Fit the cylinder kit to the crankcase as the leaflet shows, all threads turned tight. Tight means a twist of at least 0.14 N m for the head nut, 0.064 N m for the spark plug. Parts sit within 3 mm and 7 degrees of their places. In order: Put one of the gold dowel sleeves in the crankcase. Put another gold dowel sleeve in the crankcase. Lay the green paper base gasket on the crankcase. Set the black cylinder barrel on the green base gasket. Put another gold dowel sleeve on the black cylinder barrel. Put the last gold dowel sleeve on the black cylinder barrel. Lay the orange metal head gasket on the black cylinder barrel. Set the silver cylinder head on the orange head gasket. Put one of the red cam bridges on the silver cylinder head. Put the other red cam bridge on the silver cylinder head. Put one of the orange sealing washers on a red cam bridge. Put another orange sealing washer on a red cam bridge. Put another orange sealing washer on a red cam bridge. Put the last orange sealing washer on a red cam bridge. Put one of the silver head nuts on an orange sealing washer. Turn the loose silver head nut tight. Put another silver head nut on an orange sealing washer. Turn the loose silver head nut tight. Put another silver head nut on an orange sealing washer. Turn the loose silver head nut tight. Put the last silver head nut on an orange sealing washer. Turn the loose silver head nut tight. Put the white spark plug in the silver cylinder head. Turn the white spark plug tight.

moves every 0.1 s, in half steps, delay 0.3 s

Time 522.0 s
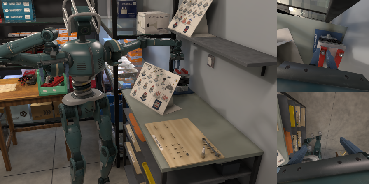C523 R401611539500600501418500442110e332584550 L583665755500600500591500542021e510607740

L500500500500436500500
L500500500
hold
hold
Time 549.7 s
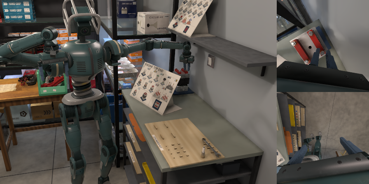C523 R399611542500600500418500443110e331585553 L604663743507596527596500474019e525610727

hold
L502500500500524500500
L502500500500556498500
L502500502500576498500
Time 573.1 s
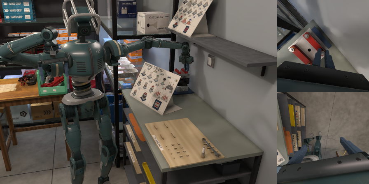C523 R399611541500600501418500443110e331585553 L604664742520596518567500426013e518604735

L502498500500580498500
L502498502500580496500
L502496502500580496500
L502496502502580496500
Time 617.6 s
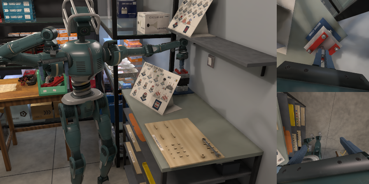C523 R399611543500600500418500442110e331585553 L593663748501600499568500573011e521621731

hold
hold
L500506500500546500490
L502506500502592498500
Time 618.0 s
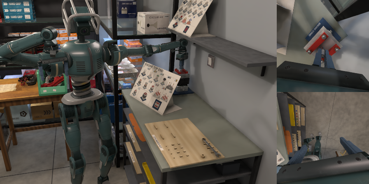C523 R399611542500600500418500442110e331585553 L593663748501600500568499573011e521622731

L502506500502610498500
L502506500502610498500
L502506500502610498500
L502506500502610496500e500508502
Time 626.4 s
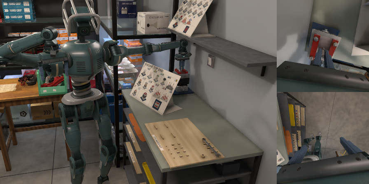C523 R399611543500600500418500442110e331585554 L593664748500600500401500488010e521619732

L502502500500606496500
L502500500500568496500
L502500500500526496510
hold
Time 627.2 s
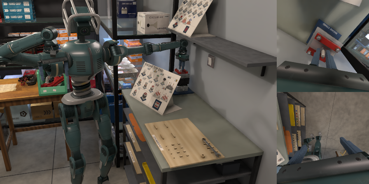C523 R399611543500600500418500442110e331585553 L593664748501600500441500581020e520619733

L500500500500408502500
L500500502500386502500e498506498
L500500500498382502500
L500500500498382502500
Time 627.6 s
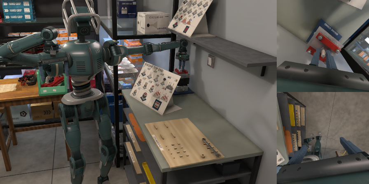C523 R399611542500600500418500442110e331585553 L593664748501600500423501564020e520619733

L500500500498382502500
L500500500498380502500
L500500500498380502500e500506498
L500500500498382502500
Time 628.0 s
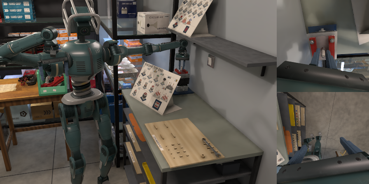C523 R399611543500600500418500442110e331585553 L593664748501600500402501482020e521619732

L500500500498382502500
L500500500498382502500
L500500500498382502500
L500500500498382502500e500506498
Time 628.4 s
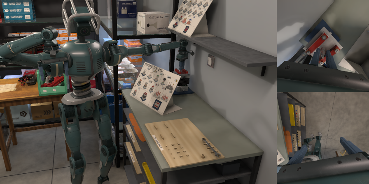C523 R399611543500600500418500442110e331585553 L593664748501600500451500413020e521620732

L500500500498380502500
L500500500498380502500
L498500500498382504500
L500500500498382502500e502506496
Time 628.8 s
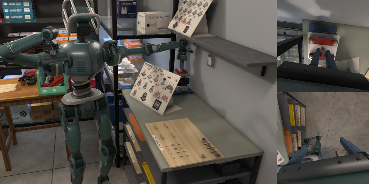C523 R399611543500600500418500442110e331585553 L594664748502600500536499407020e521621732

L500500500498382502500
L500500500498382502500
L500498502498382502500
L500498500498382502500
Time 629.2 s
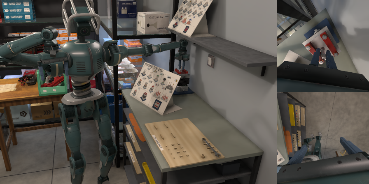C523 R399611543500600500418500442110e331585554 L593664748501600500591499458020e521621732

L500500500498384502500e502504498
L500500500500398502500
L500502500500420502500
L500500500500454500500
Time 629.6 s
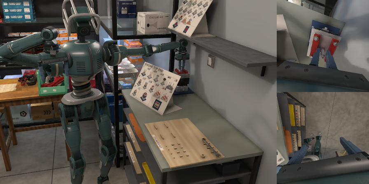C523 R399611543500600500418500442110e331585554 L593664748501600499585499553020e521621731

hold
hold
hold
L500500500500500500480
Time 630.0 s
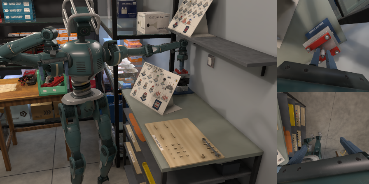C523 R399611543500600500418500442110e331585554 L593664748501600500550499586020e521622731

hold
hold
hold
hold
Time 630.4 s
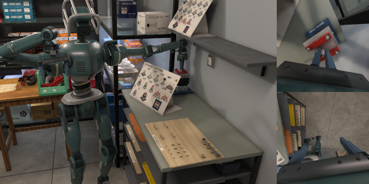C523 R399611542500600500418500442110e331585553 L593664748501600500550499587011e521622732

hold
L500500500500526500500
L500500500502572500500
L500500500502604498500e502500500
L500500500502612498500
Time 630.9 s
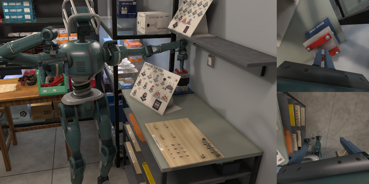C523 R399611542500600500418500442110e331585553 L593664748501600500556499583010e521622732

L500500500502614498500
L500500500502616498500
L502500500502616496500
L502500500502614496500
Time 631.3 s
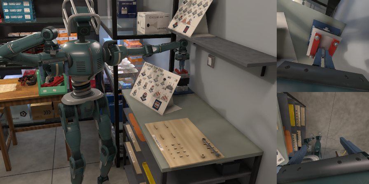C523 R399611543500600500418500442110e331585553 L593664748500600499598500517010e521621731

L502500500502614496500e498508500
L502500500502616494500
L502500500500616494500
L502500500500616496500
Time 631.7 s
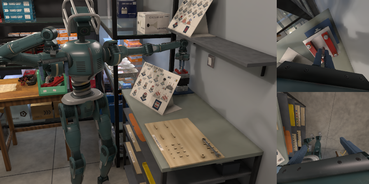C523 R399611543500600500418500442110e331585553 L593664748499600500578500437010e522620731

L502500500500616496500
L502502500498614496500
L502502500498614496500
L502502498500616496500
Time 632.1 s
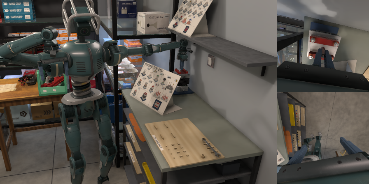C523 R399611542500600500418500442110e331585554 L593664748500600501503501400010e521620732

L502502498500616498500
L502502498500614498500
L502502498500614498500e500504498
L502502498500616498500
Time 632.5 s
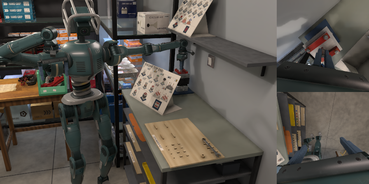C523 R399611543500600500418500442110e331585553 L593664748501600500427500432010e521619732

L502502498500616496500
L502502498500616496500
L502502498500614496500
L502502498500614496500
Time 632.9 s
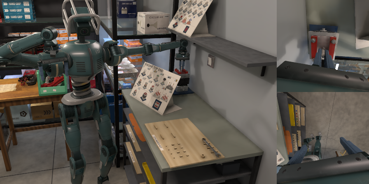C523 R399611543500600500418500442110e331586554 L593664748500600500401500510010e521619732

L502502498500590496500
L502502498500546496500
L502502498498512496510
hold
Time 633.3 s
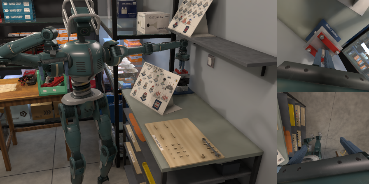C523 R399611543500600500418500442110e331586554 L593664748499600500437499577010e521618732

hold
hold
L500498500500474500500
L500498500500428502500
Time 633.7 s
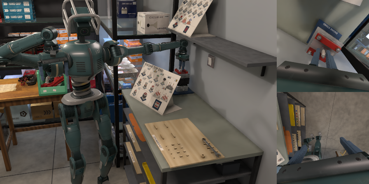C523 R399611542500600500418500442110e331586554 L594664748501600500441501581020e521618733

L500500500498394502500e498506498
L500500500498382502500
L498500500498380502500
L498500502500382502500
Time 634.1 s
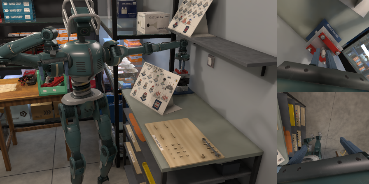C523 R399611542500600500418500442110e331585554 L594664748501600500412501547020e521619732

L500500502498382502500e502504498
L500500500498382502500
L500500498498380502500
L500502500498382502500
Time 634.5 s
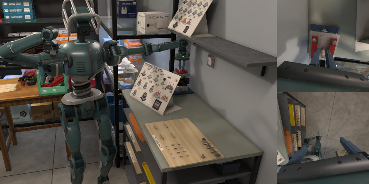C523 R399611543500600500418500442110e331585554 L593664748501600500408501461020e520619733

L500500500498382502500e506504496
L500500502498382504500
L500500500498382502500
L500500500498380502500
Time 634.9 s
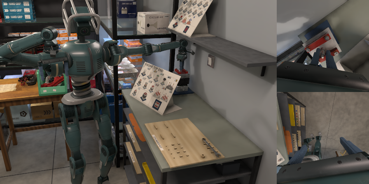C523 R399611543500600500418500442110e331585553 L593664748501600500471500404020e520620732

L500500500498380502500
L500500500498382502500e504506496
L500500500498382502500
L500500500498382502500
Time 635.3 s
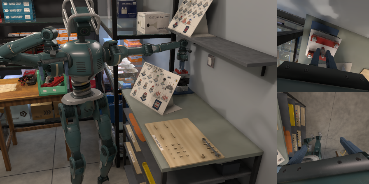C523 R399611543500600500418500442110e331585554 L593664748501600500556499417020e521620732

L498500500500382502500
L500500500498382502500
L500500500498382502500
L500498500498380502500e500508496
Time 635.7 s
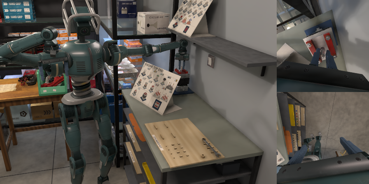C523 R399611543500600500418500442110e331585553 L593664748501600500599499489020e521621732

L500500500498390502500
L500500500498408502500
L500500500500438500500
L500500500500470500500
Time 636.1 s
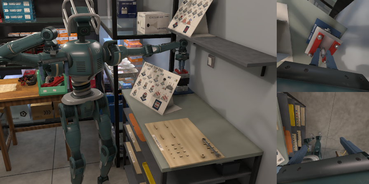C523 R399611542500600501418500442110e331585553 L593664748501600499573500568020e521622731

hold
hold
hold
L500500500500502500480
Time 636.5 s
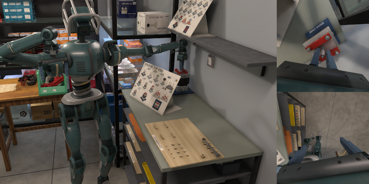C523 R399611543500600500418500442110e331585554 L593664748501600500550500587020e521622731

L500498500
hold
hold
hold
hold
